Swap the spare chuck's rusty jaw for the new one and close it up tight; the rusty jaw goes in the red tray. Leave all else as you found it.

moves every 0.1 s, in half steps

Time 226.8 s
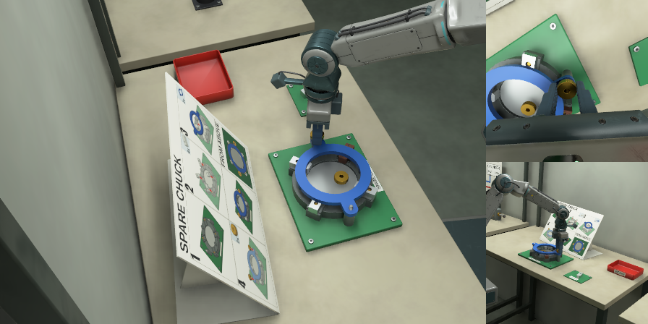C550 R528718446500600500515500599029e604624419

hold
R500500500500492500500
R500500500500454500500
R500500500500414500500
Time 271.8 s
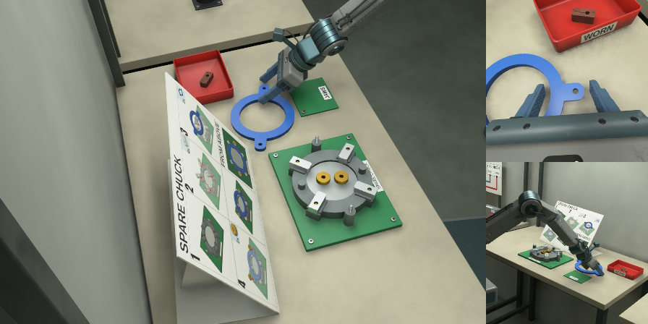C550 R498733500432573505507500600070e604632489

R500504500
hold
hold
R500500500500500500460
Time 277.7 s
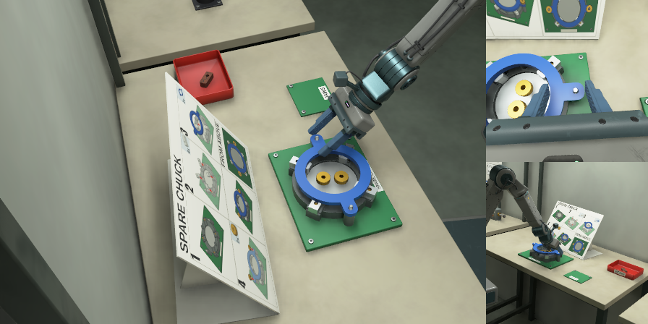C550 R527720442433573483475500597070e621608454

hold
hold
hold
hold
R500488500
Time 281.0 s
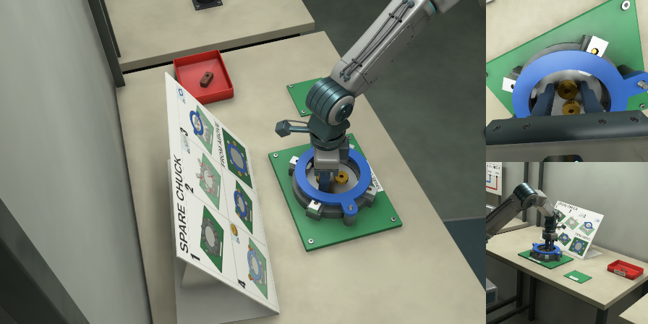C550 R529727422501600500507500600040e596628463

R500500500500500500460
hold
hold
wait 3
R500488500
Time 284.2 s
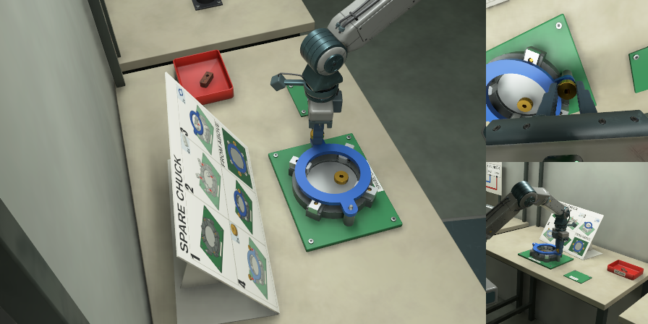C550 R528718445500600500514500599028e604624474

R502502500500608498500
R502502500500608498500
R502502500500608498500
R502502500500608500500
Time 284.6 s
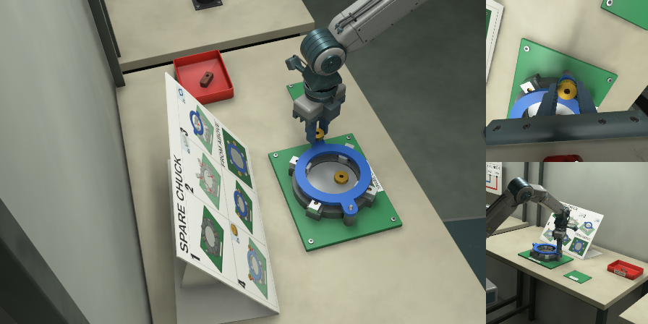C550 R528718445500600500582500558028e604621467

R501502498500608500500
R501502498500608498500
R501502498498608500500
R501502498498608500500
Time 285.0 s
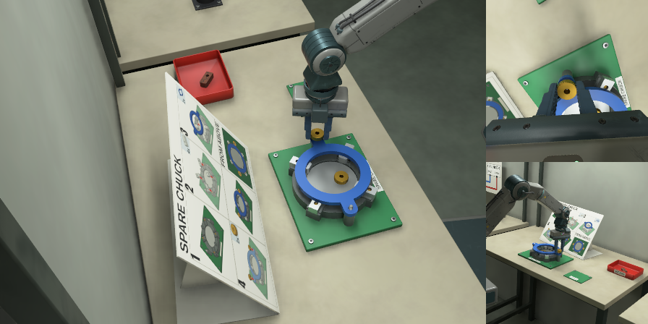C550 R528718446500600500598500480028e605619460

R501502498500608498500
R501502498500608498500
R501502498500608500500
R501502498500608500500
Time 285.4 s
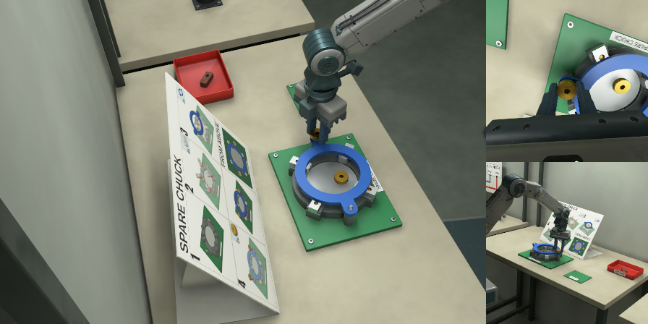C550 R528718445500600500552500415028e605618454

R501502498498606499500
R501502498498606499500
R502502500500608500500
R502502500500608500500
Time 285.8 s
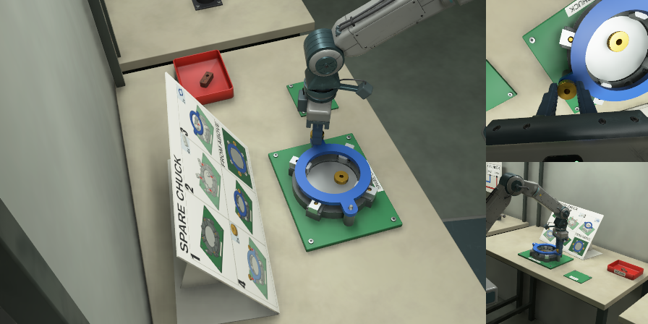C550 R528718445500600500474500403028e606617447

R502502500498608499500
R502502500498608499500
R502502500500608500500
R502502500500608500500
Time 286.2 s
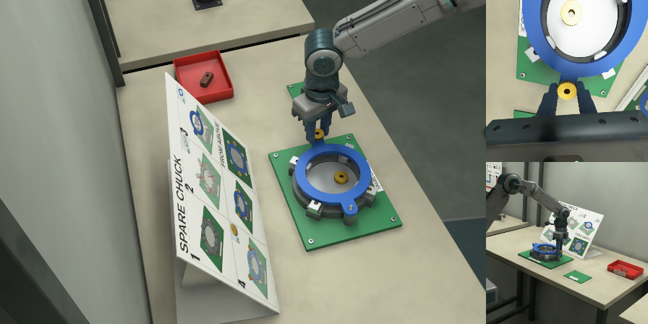C550 R528718445500600500412500453028e606617441

R502502500498606500500
R502502500500606500500
R502502500500608498500
R502502500498608499500
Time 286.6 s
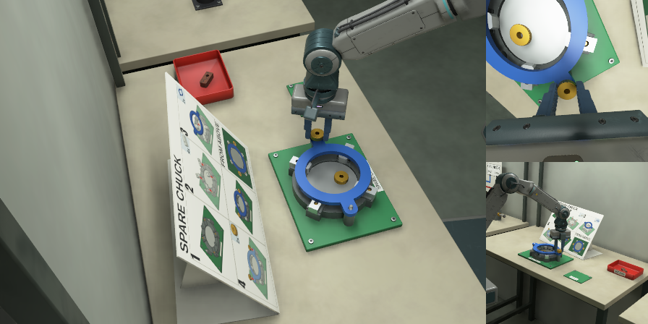C550 R528718445500600500405500532028e605618435

R502502500500608500500e499504478
R502500500500608498500
R502500500500608498500
R502500500500606498500
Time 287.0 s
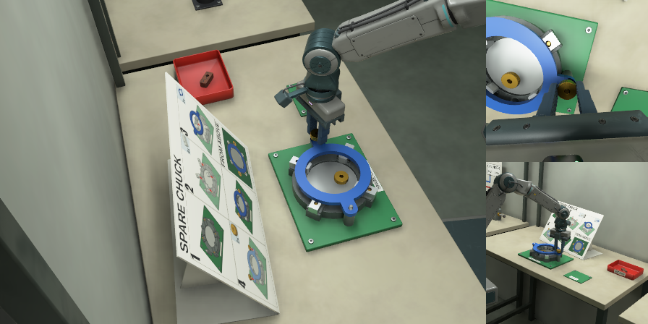C550 R528718446500600500450500586028e605620429

R502500500500606498500
R502500500500600498500
R502500500500562498500e495512472
R502500500500522498500
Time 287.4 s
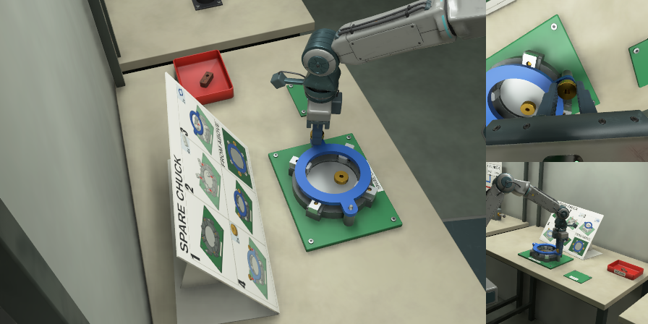C550 R528718446500600500515500599028e605622423

hold
hold
R502500500500500498510
hold
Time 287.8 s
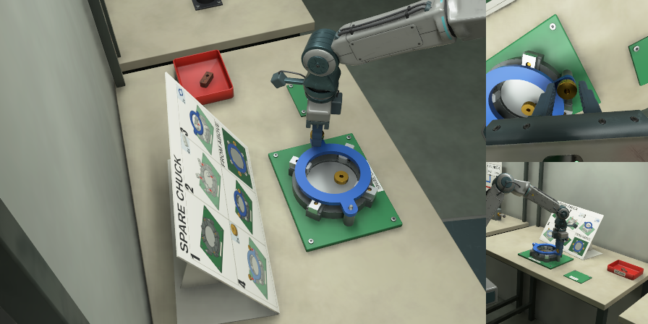C550 R528718445500600500516500599038e604622422

hold
R500500500498498500500
R500500500498490500500
R500500500500454500500
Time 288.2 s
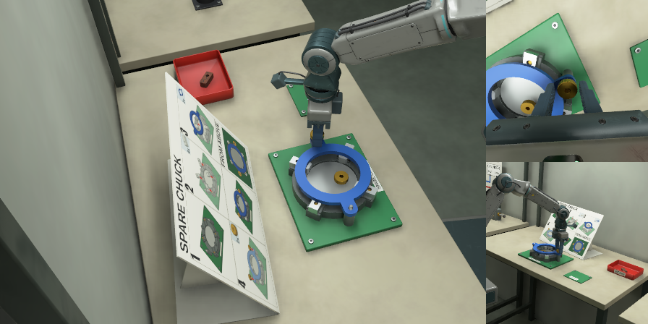C550 R528718445500600499513501599038e604622423

R500500500500414500500
R500500502500396502500
R500500502500394502500
R500500498500394500500
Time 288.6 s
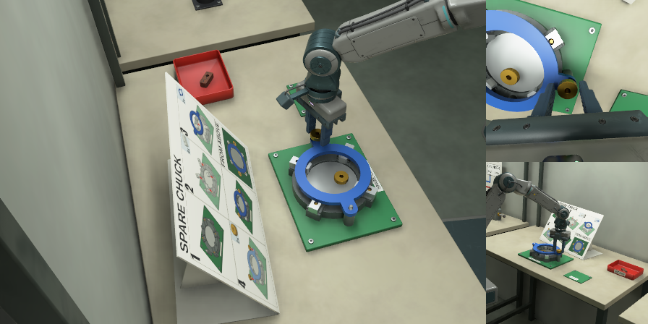C550 R528718445500600500436500577038e605620429

R500500498500392500500
R500498500500392500500
R500498502500394500500
R500500500500394500500
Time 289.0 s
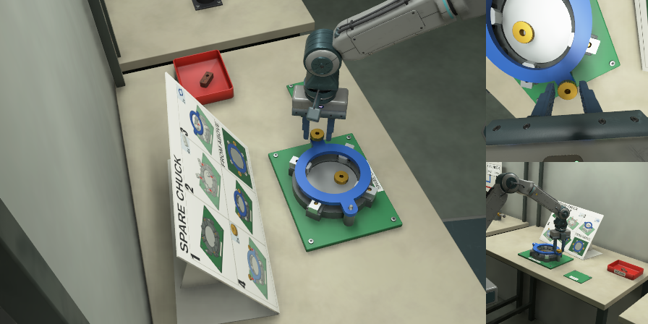C550 R528718445501600500400501507038e605618435

R500500500500392500500
R500500500500392500500
R500500500498394500500
R500500500498394500500
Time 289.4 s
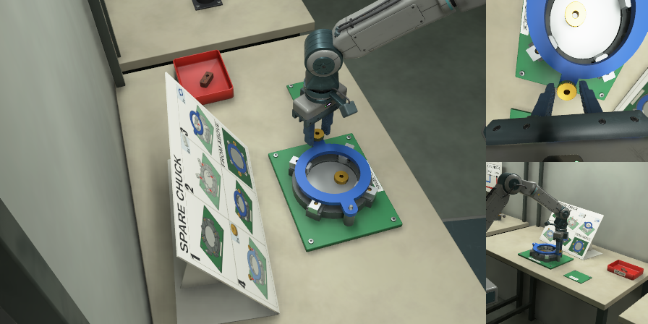C550 R528718445501600500420500440038e605617441

R500500502500392500500
R500500500500392500500
R500500500500392500500
R500500500500394502500
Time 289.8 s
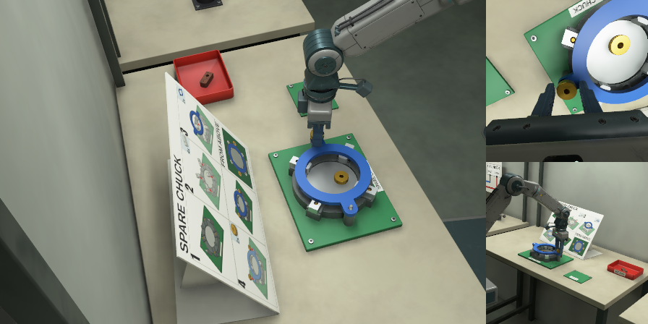C550 R528718445501600500500500400038e605617448

R500500500500394502500
R500500500500392500500
R500500500500392500500
R500500500500394500500
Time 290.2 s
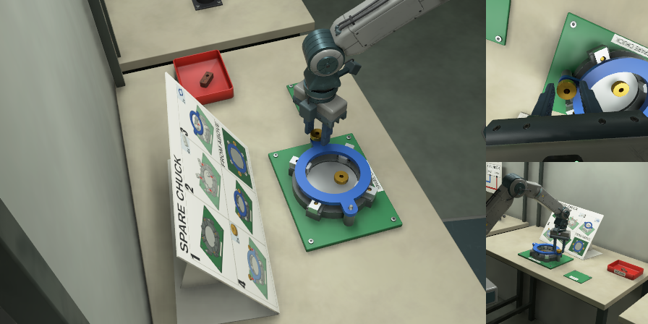C550 R528718445500600499565499424038e605618454

R502500500500394500500
R500500500500392500500
R500500500500392500500
R500500500500394500500
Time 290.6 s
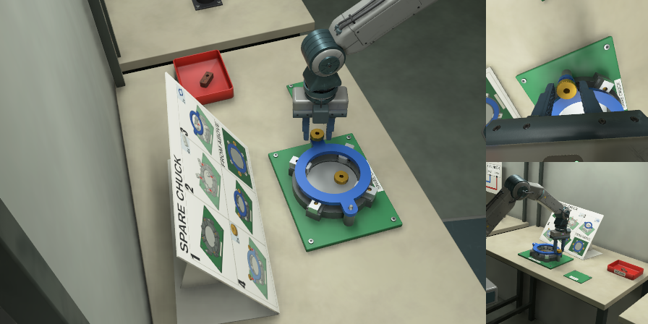C550 R528718445501600500600499506038e605619460

R500500500500394500500
R500500500500392502500
R500500500500392502500
R500500500500394500500
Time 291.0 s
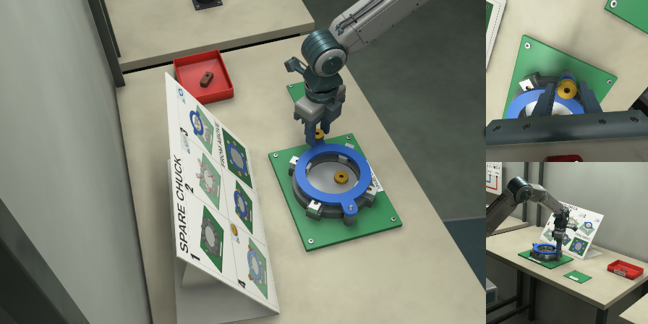C550 R528718445500600500564500577038e604621466

R500500500500394500500
R500500502500392500500
R500500500500400500500
R500500500500438500500
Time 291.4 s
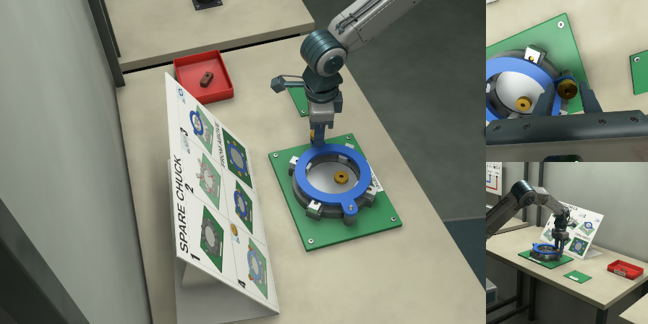C550 R528718445500600500495500600038e604623473

hold
hold
hold
R500500500500500500462
hold
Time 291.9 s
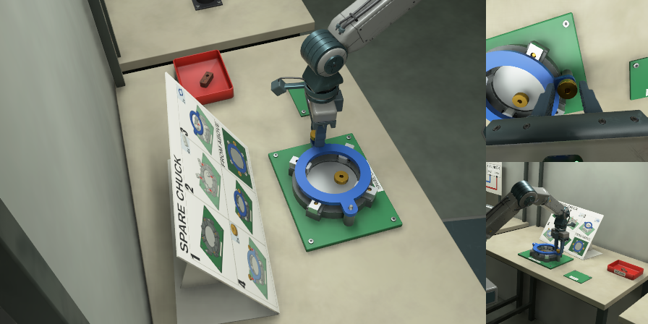C550 R528718445500600500491500600038e604624474

hold
hold
R500500498498508500500
R500500498498546500500e501498494
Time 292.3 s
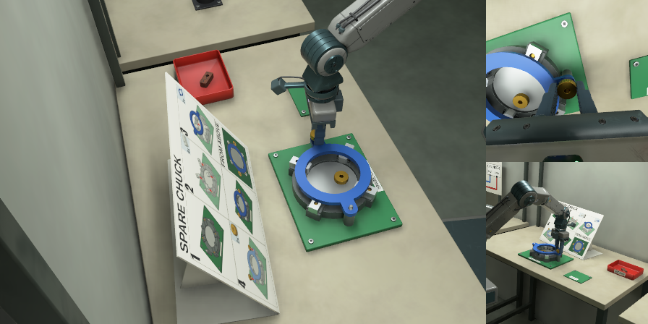C550 R528718445500600500498500600029e604624474

R500500500500586500500
R500500500500604500500
R500500500500606500500
R500500500498606500500
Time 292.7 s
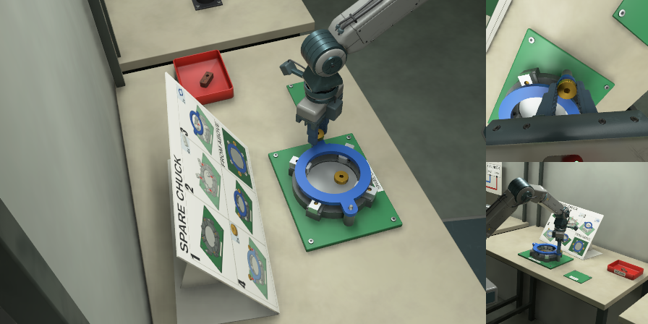C550 R528718445500600500568500573029e604621468

R500500500498608500500
R500500500500608500500
R500500500500608500500
R500500500500608500500
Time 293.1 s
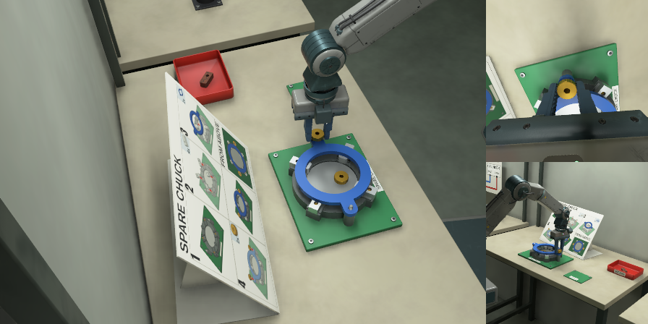C550 R528718445500600500600500500029e605619461

R500500500500606500500
R502500500500606500500
R502500500500608500500
R502500500500608500500
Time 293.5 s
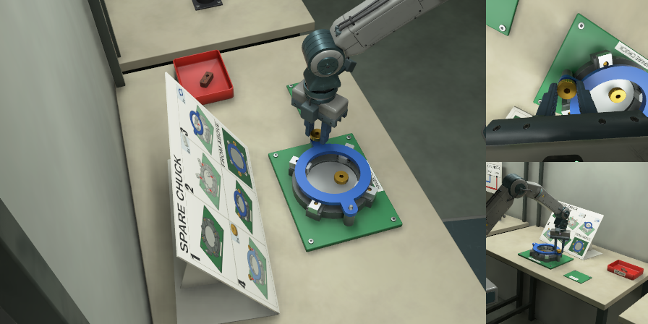C550 R528718445500600500568500427029e605618454

R502500500500606500500
R502500500500606500500
R502500500498608500500
R504500499498608499500
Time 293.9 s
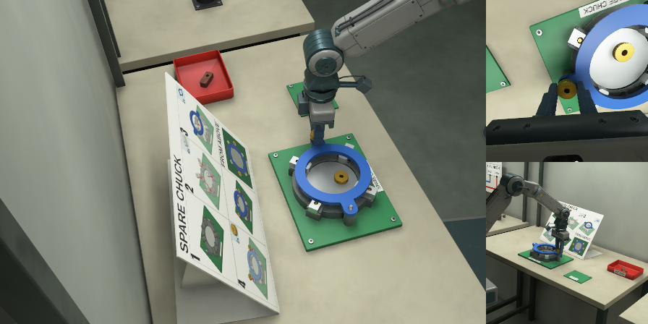C550 R528718445500600500494500400029e605617448

R504500499500606498500
R504500499500606498500
R504500499498608499500
R503500497498608499500
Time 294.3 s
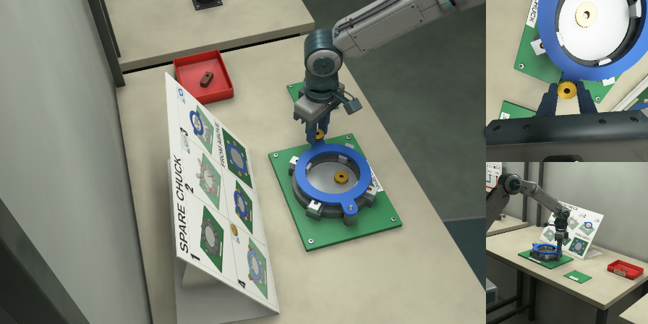C550 R528718446500600500430500429029e605618442

R503500497500606498500
R503500497500606500500
R501500498500608500500
R501500498500608498500
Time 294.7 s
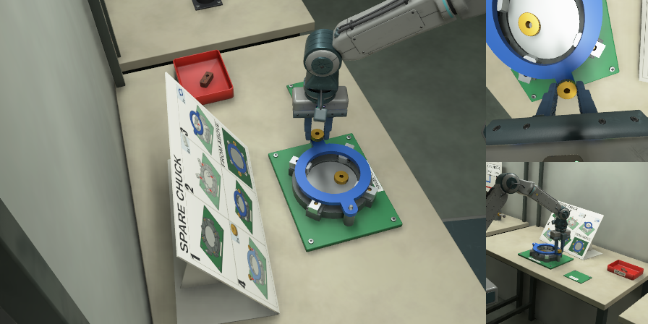C550 R528718446500600500400500502029e605618436

R501500498498606499500
R501500498498606500500
R501500498500608498500
R501500498500608498500
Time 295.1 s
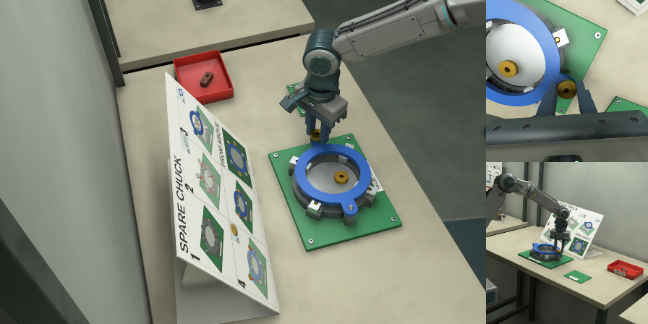C550 R528718446500600500433500574029e605620429

R500500498500606498500
R500500498500606498500
R500500498500600500500
R500500498500562500500
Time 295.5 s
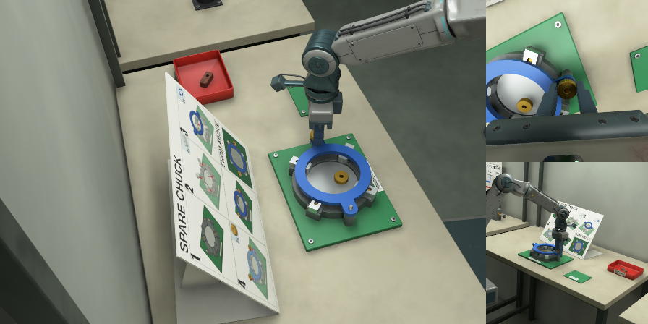C550 R528718446500600500511500599029e604622422

R500500498500522500500
hold
hold
R500500498498498500510
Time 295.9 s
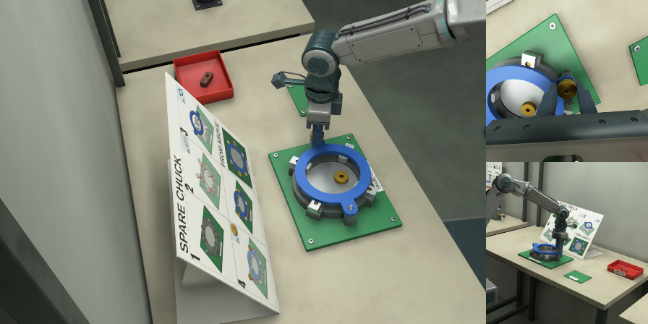C550 R528718446500600500516500599029e604623421

R500500498498498500509
hold
R500500502
R500500502500492500500
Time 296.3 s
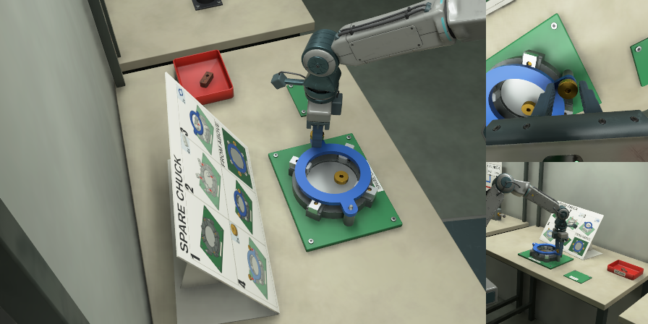C550 R528718445500600499514501599038e604623422

R500500502500456500500
R500500500500414500500
R500500500500396502500
R500500500500394502500
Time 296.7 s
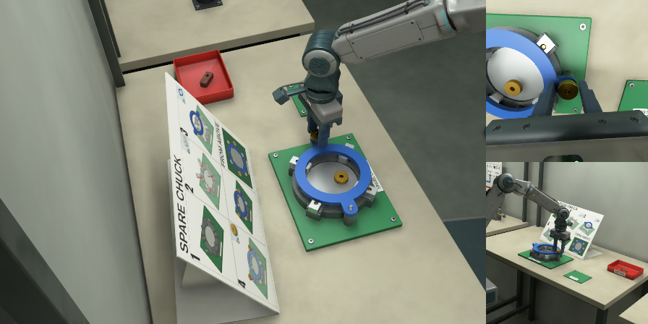C550 R528719445500600499453501589038e605621426

R500498502500392500500
R500500502500392500500
R500500500500394500500
R500498500500394500500
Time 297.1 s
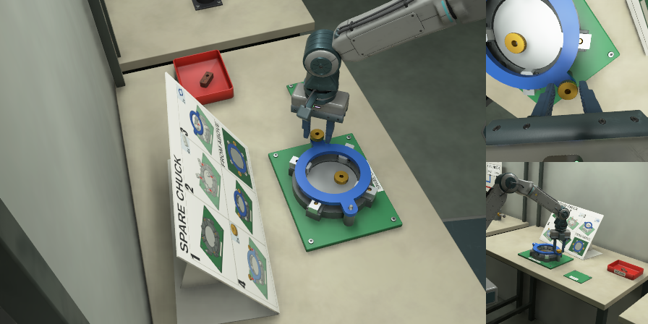C550 R528718445501600500404501527038e605619433

R500500500500392502500
R500500500500392502500
R500498500500394500500
R500500500500394500500
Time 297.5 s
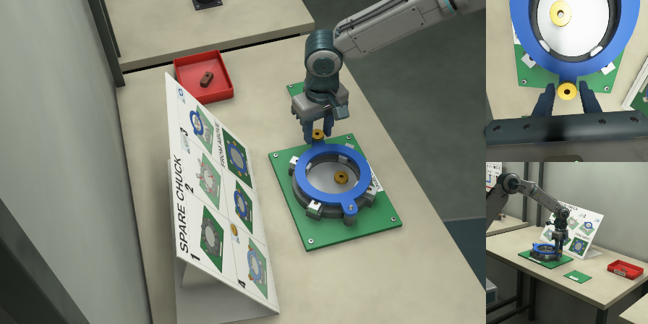C550 R528718445500600500410500457038e605618439

R500500500500392500500
R500500500500392500500
R500500500500394500500
R500500502500394500500
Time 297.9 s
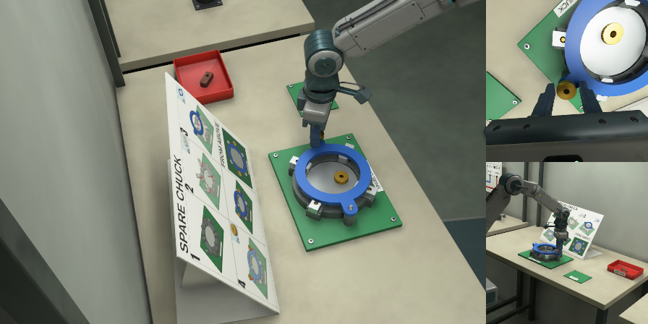C550 R528718445500600500469500405038e605617445

R500500500500392500500
R500500500500392500500
R500500500500394500500
R500500500500394500500
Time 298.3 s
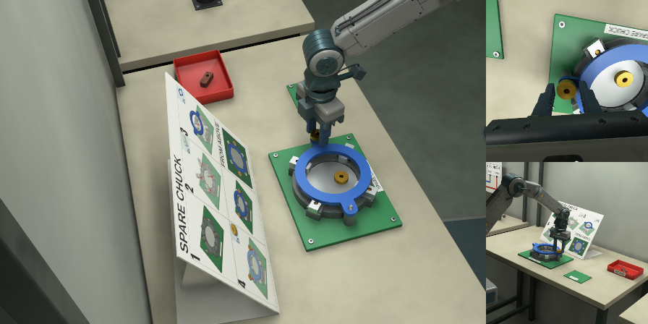C550 R528718445500600500548499412038e605618451

R500500500500392500500
R500500500500392500500e498506535
R500500500500394500500
R500500500500394500500
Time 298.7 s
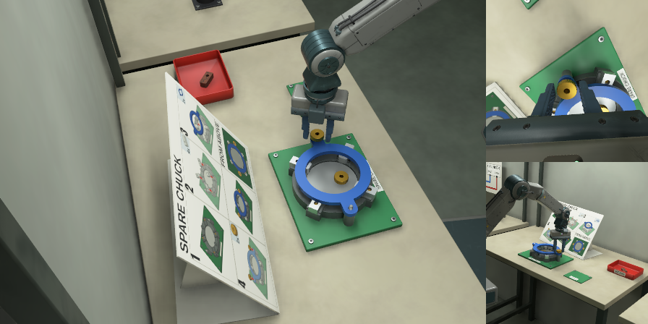C550 R528718445501600500597499475038e605619459

R500500500500392500500
R500500500500392500500
R500500502500394502500
R500500500499394502500
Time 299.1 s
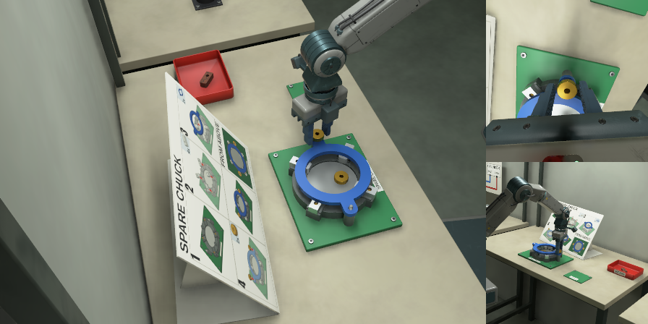C550 R528718445500600500584500554038e604620465

R502500500500392500500
R500500500500392500500
R500500500500394500500
R500500500500402500500
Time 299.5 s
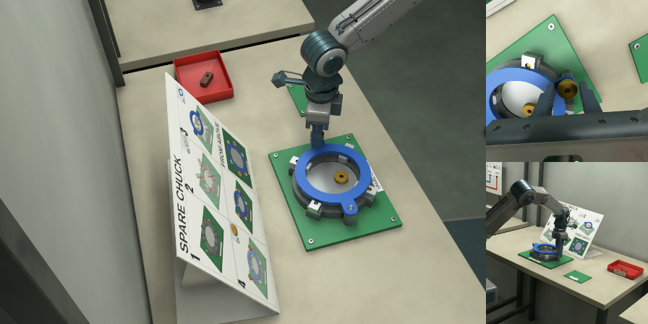C550 R528718445500600500519500598038e604623472

R500500500500438500500
hold
hold
R500500500500500500500
hold
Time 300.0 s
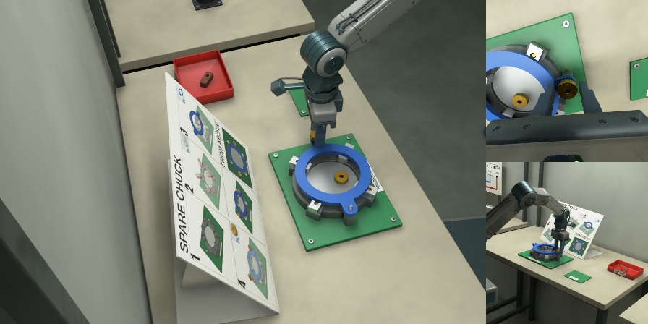C550 R528718445500600500491500600038e603624474

R500500500500500500462
hold
hold
hold
R500500500500508500500
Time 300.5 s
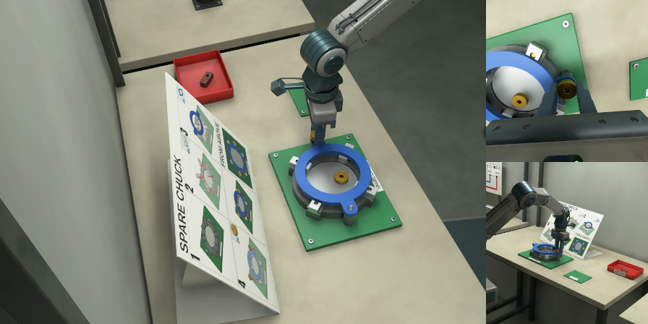C550 R528718445500600500491500600028e603624474

R500500500500546500500
R500500500500586500500
R500500500500604500500
R500500500500606500500
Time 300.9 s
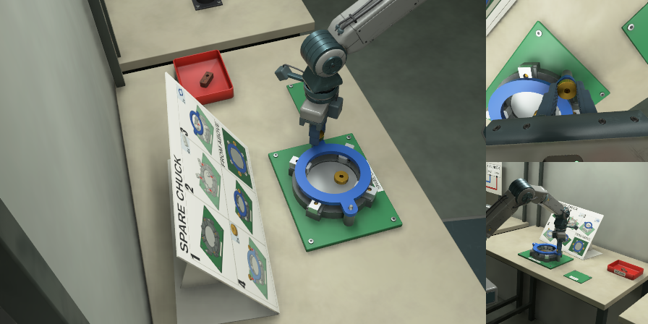C550 R528718445500600500553500585028e604622469

R500500500498606500500
R500500500498608500500
R500500500500608500500
R500500500500608500500
